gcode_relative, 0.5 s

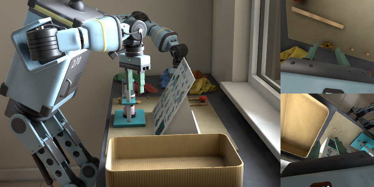R 447 -349 263, 0 0 -100, -84 55 0, 47. L 506 388 54, 0 0 -100, -95 -32 0, 57. Base. Camera 784 -1714 654, -22 93 -28, 98 22 -3

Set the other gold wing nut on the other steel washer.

T2 G91 G1 X0.3 Y0.3 Z-25.3 A0.2 B0.3 C-0.7 S57.5
